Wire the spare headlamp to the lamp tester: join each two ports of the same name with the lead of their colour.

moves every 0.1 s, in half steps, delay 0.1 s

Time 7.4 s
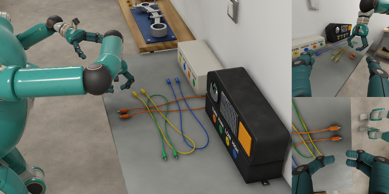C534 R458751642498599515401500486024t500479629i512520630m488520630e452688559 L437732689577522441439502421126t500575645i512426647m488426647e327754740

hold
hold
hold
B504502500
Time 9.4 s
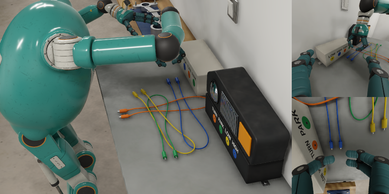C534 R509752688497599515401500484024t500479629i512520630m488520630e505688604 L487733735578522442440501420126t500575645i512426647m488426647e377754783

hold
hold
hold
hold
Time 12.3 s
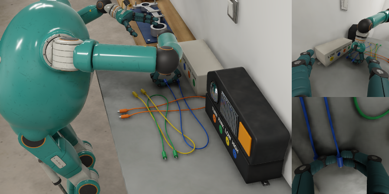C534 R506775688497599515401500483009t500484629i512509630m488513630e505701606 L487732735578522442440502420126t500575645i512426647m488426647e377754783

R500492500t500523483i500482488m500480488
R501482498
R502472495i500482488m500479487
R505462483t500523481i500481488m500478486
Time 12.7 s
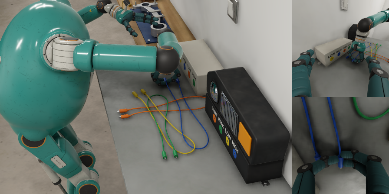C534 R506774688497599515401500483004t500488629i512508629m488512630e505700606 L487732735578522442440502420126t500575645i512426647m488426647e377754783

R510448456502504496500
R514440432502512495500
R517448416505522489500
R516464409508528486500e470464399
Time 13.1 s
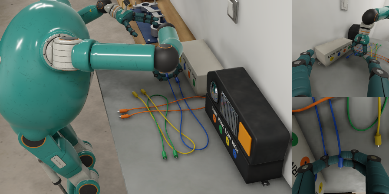C534 R508763679501599516401503488004t500488629i512508629m488512630e504694595 L487732735578522442440502420126t500575645i512426647m488426647e377754783

R515478406509532484500
R516484404509534484500
R516488402508534486500
R517490401507534488500
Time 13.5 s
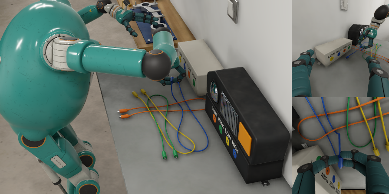C534 R512757658517596521402515512004t500488629i512508629m488511630e495688573 L487733735578522442440502420126t500575645i512426647m488426647e377754783

R518494399507536490500
R521496396506536492500
R522496394505536493500
R523498392506538496500
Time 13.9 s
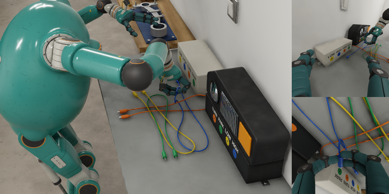C534 R517755636530593520410521539004t500488629i512508629m488511630e481684554 L487732735578522442440502420126t500575645i512426647m488426647e377754783

R525500393504538500500
R527502394505538504500
R528504396503538508500
R527504398504536511500
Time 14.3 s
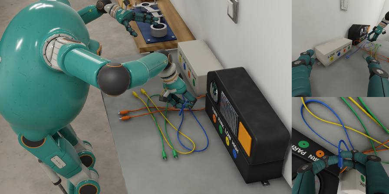C534 R522755612535593514425519564004t500488629i512508629m488511630e465679542 L487732735578522442440502420126t500575645i512426647m488426647e377754783

R526506400503536512500
R528508401503534514500
R529510404504534517500
R531510409503534519500
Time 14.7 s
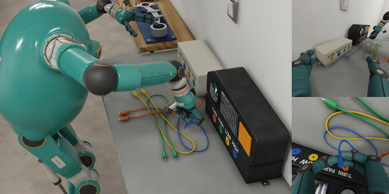C534 R528756590529595508444511582004t500488629i512508629m488511630e458677539 L487732735578522442440502420126t500575645i512426647m488426647e377754783

R532514411501532518500
R536518413501530518500e526508511
R542528414502526516500e537514516
R548534420500518511500e541526516
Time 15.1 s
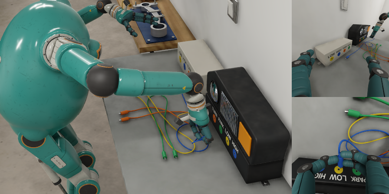C534 R536760570517599504465502594004t500488629i512508629m488511630e460678540 L487732735578522442440502420126t500575645i512426647m488426647e377754783

R539536445499510506500
R530528472
R516518489498500499500
hold
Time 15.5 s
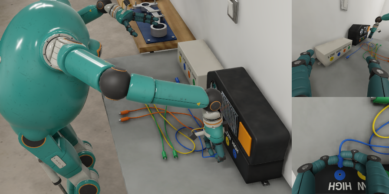C534 R544767558511599504474499596004t500488629i512508629m488511630e468684544 L487733734578522442440502420126t500575645i512426647m488426647e376754783

hold
R500500500
hold
hold
R511498505499504502500
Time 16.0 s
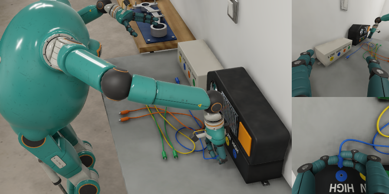C534 R545767557512599503473500596004t500488629i512508629m488511630e469684544 L487733735578522442440502420126t500575645i512426647m488426647e376754783

R522496510499508506500
R526498511
R525500509
R520500504
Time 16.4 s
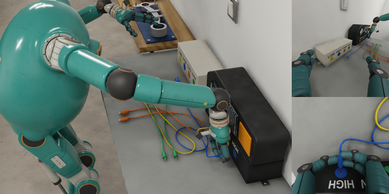C534 R549767559509600502477500597004t500488629i512508629m488511630e473686547 L487733735578522442440502420126t500575645i512426647m488426647e376754783

R516500503
R516500503
R515500505
R515498505
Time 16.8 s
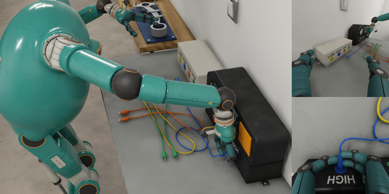C534 R552767559509600502477500597004t500488629i512508629m488512630e476688549 L487732735578522442440502420126t500575645i512426647m488426647e377754783

R520498504
R524500506
R522500505
R522498505
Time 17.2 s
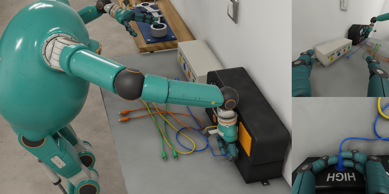C534 R554767560508600502477500597004t500489629i512508629m488512630e478689551 L486732734578522442440502420126t500575645i512426647m488426647e377754783

R520500504
R512500503
R504500502
R500500500
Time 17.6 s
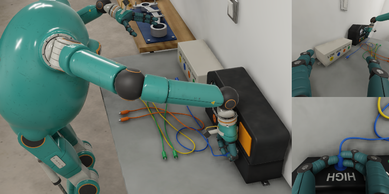C534 R554767560508600502477500597004t500489629i512508629m488512631e478689550 L486732734578522442440502420126t500575645i512426647m488426647e376754783

R497500501
hold
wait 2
Rt500521483i500483489m500479487
Rt500511492i500493495m500490493
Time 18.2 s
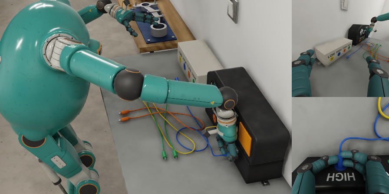C534 R554767560509600502477500597004t500488629i512508630m488511631e477689550 L487733735578522442440502420126t500575645i512426647m488426647e376754783

Rt500497499i500506500m500502499
Rt500492501i500510501m500507500
Rt500491501i500511501m500508500
Rt500492501
Rt500498500i500503500m500503500
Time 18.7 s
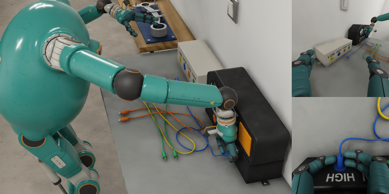C534 R554767560509600502477500597019t500481630i512517630m488517630e477689550 L487733735578522442440502420126t500575645i512426647m488426647e376754783

hold
Ri500499500m500499500
Rt500501500
R496492500
R487478499
R474464515500498500500
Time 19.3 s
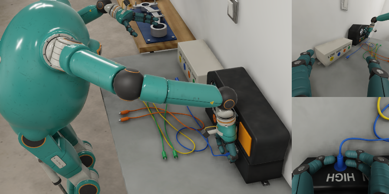C534 R553767560509600502477500597021t500480629i512519630m488518630e476688549 L487733735578522442440502420126t500575645i512426647m488426647e376754783

R456456540501494498500
R449460561500486496500
R452470571501476494500
R456482570500468491500t500499500i500502500m500502500
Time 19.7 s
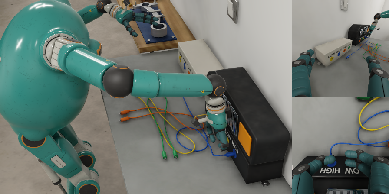C534 R545758567511599503471501596021t500480629i512518630m488518630e469682544 L487732734578522442440502420126t500575645i512426647m488426647e377754783

R460488567500466491500
R462492566500466491500
R464492567500464491500t500499500
R465494570500464491500
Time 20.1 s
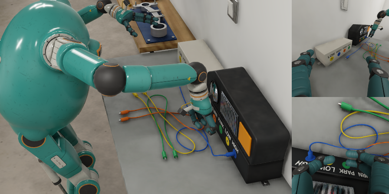C534 R536755583517598505449504586023t500479629i512520630m488520630e464679542 L487733735578522442440502420126t500575645i512426647m488426647e376754783

R463496569499464493500e500488504
R463496569498464495500e505492504
R463494569498464495500
R463498569498464495500
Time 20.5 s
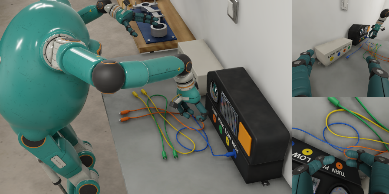C534 R527753598521597509428509568024t500479629i512520630m488520630e463677542 L487733735578522442440501420126t500575645i512426647m488426647e377754783

R463498569497464497500
R461500568498464499500
R461502568498464499500
R461502570498464499500
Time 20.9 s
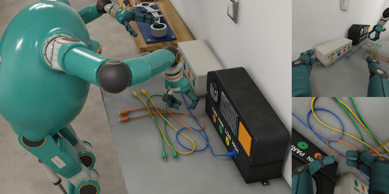C534 R519753613521597513412513546024t500479629i512520630m488520630e468678544 L487732735578522442440502420126t500575645i512426647m488426647e377754783

R461502570497464501500
R461504568497464503500e543504532
R461504568496464505500e547504538
R461504568498464505500
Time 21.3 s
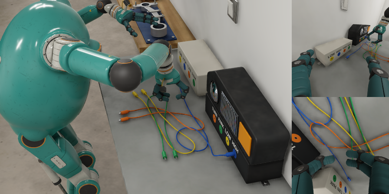C534 R510754628517597516403513519024t500479629i512520630m488520630e476680550 L487732734578522442440502420126t500575645i512426647m488426647e377754783

R460508567498464505500
R460508567497466507500
R460508566497466507500
R462508566497464507500
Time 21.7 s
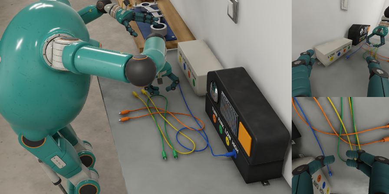C534 R501755643508598517401509492024t500479629i512520630m488520630e487683561 L487733734578522442440502420126t500575645i512426647m488426647e376754783

R462508566497464507500
R459508569496468509500
R455508574497472507500e542510584
R457508569499478506500
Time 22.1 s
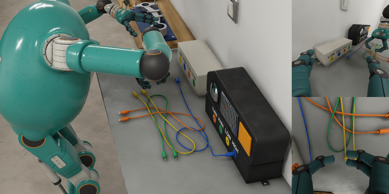C534 R492757658498599514406503466024t500479629i512520630m488520630e497687576 L487732734578522442440502420126t500575645i512426647m488426647e377754783

R469506550
R484502528
R493500510500498500500
hold
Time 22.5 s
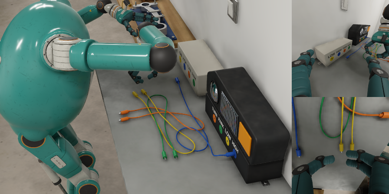C534 R484758669494599513410500457024t500479629i512520630m488520630e502689589 L487732735578522442440502420126t500575645i512426647m488426647e377754783

hold
hold
hold
R501524498
R499546497
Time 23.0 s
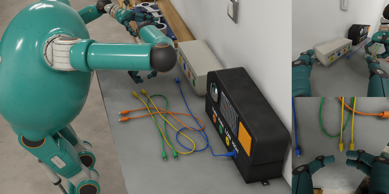C534 R484759669494599513410500456024t500479629i512520630m488520630e502689589 L487732735578522442440502420126t500575645i512426647m488426647e377755783

R498554499
R501550498
R501542498
R500532500
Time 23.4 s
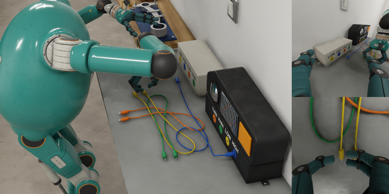C534 R484770669493599513410500456024t500479629i512520630m488520630e503696589 L487733735578522442440502420126t500575645i512426647m488426647e377755783

R502522501
R504512502
R505508502
R507508503t500505500i500496500m500496500
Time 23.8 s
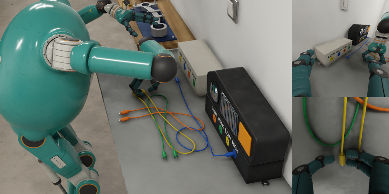C534 R485774669493599513410500456024t500479629i512520630m488520630e503699590 L487732735578522442440502420126t500575645i512426647m488426647e377755783

R505508502i500495500
R504510502t500505500m500496501
Rt500503500i500495500m500496501
Rt500503500i500495500m500497501
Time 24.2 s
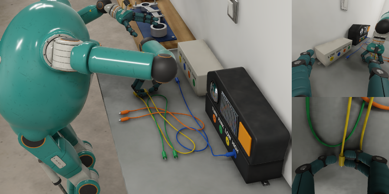C534 R486775670493599513410500456014t500484629i512516630m488515630e503700590 L487733735578522442440502420126t500575645i512426647m488426647e377754783

R498504499501500498500i500495500m500496501
Rt500503500i500496501m500495500
Rt500499500i500501501m500499500
Rt500508494i500494497m500493496
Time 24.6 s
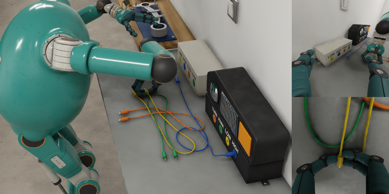C534 R486775670494599513410500456009t500486630i512511630m488512631e503700590 L487732734578522442440502420126t500575645i512426647m488426647e377755783

Rt500518487i500487492m500486491
Rt500523481i500481487m500481486
R500500500t500523483i500481488m500480487
R500492500
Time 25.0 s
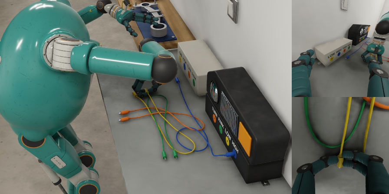C534 R486776670494599513410500456005t500488628i512510629m488511629e503700590 L487733735578522442440502420126t500575645i512426647m488426647e377755783

R500484500
R502472505t500523482i500480488m500479487
R505462513500502500500e502472510
R511456524500514500500e505470519
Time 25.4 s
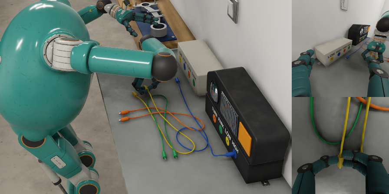C534 R486771671494599514410500456005t500489628i512510630m488511630e503698590 L487732734578522442440502420126t500575645i512426647m488426647e377755783

R512456532500528500500e505474524
R512466533501534498500
R512474532501538498500
R511484531503538499500
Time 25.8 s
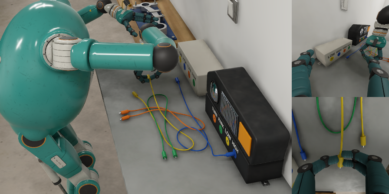C534 R489763677498599515403501476004t500489629i512510630m488511630e504693595 L487732735578522442440502420126t500575645i512426647m488426647e376754783

R510486533503538499500
R511488535501538498500
R511490535500538500500
R511494535502538501500
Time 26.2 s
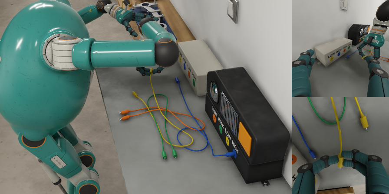C534 R491760685503599516400502505004t500489629i512510630m488511630e505692602 L487733735578522442440502420126t500575645i512426647m488426647e376754783

R511496535503540499500
R512496533501540498500
R511498535500538500500e502494540
R513500536502538501500
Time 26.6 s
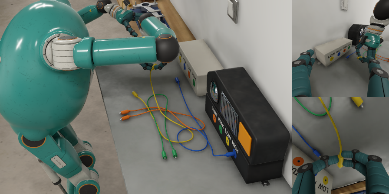C534 R494759692508599515406502535004t500489629i512510630m488511630e505692610 L487732734578522442440502420126t500575645i512426647m488426647e376754783

R513500536501538503500
R513500536501538503500
R513504534500538500500
R513504534500538500500
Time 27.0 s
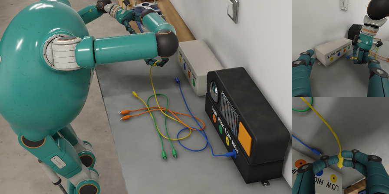C534 R497759700510599512420500561004t500489629i512510630m488511630e505692619 L487732735578522442440502420126t500575645i512426647m488426647e377754783

R513504534501538503500
R516504533501538503500
R516506533499538502500
R516508533499538502500
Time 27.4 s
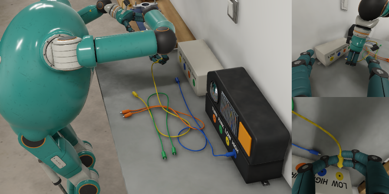C534 R500760708512599509442499581004t500489629i512510630m488511630e504694628 L487732735578522442440502420126t500575645i512426647m488426647e377754783

R519512532499538502500e488502543
R525516533499538502500
R529522534499534502500
R528528530499520502500t500524481i500480486m500478486
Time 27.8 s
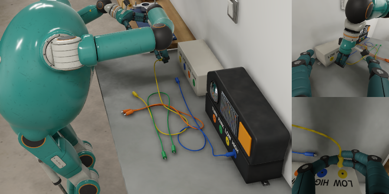C534 R505763715512599504467500595004t500489629i512509630m488511630e501695637 L487732734578522442440502420126t500575645i512426647m488426647e377754783

R525524522
R515514511501502498500
hold
hold
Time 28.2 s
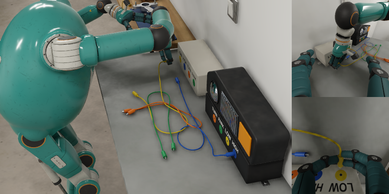C534 R509767719512599503474500596004t500489629i512509630m488511631e498699643 L487733735578522442440502420126t500575645i512426647m488426647e377754783

R500500500
hold
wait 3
R502500501499498502500
R513498506498496505500
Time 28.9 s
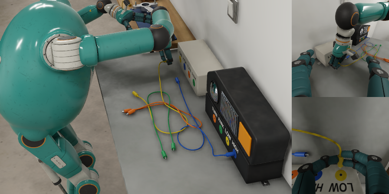C534 R509767719512599504473500596004t500489629i512509630m488511631e499699643 L487732735578522442440502420126t500575645i512426647m488426647e377754783

R523498508496496509500
R525500507
R522500505499498502500
R520500504
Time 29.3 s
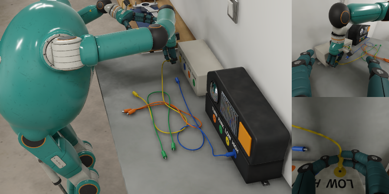C534 R514767720507600502471500596004t500489629i512509630m488511631e497699646 L487733735578522442440502420126t500575645i512426647m488426647e377754783

R518498504
R515500505
R515500505
R520500504
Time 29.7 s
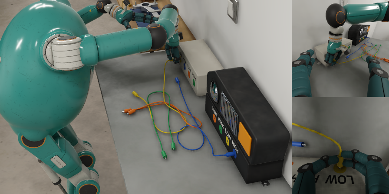C534 R517767721507600502470500595004t500489629i512509630m488511631e496700648 L486732734578522442440502420126t500575645i512426647m488426647e377754783

R524500504
R526500505
R531498505
hold
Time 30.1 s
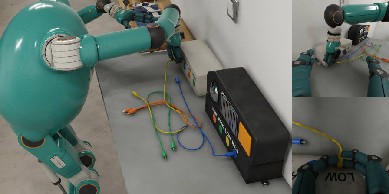C534 R518767722506600502470500595004t500489629i512509630m488511631e495700649 L486732734579522442440502420126t500575645i512426647m488426647e377754783

R523500503
R514500502
R506500501
R503500499
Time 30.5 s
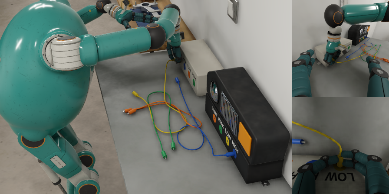C534 R518767722507600502470500595004t500489629i512509630m488511631e495700649 L486732734579522442440502420126t500575645i512426647m488426647e377754783

R500500500
R500500500
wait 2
Rt500522482i500482488m500480487
Rt500511491i500492494m500490493
Rt500497499i500504499m500503498
Rt500492501i500509500m500508500
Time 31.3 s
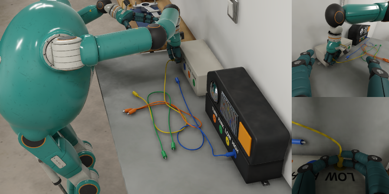C534 R518767721507600502471500596005t500488629i512510630m488511631e496700648 L487733735578522442440502420126t500575645i512426647m488426647e377754783

Rt500491501i500510500m500508500
Rt500492501i500508501m500507501
Rt500497500i500503501m500502501
Rt500501500i500500501
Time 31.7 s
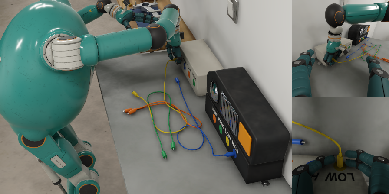C534 R518767721507600502470500596023t500479630i512519630m488519630e496700648 L487733735578522442440502420126t500575645i512426647m488426647e377754783

Rm500499500
Rt500501500i500499500
R496494498
R493484497
R489472486501502498500e512474477
R487462466502502495500
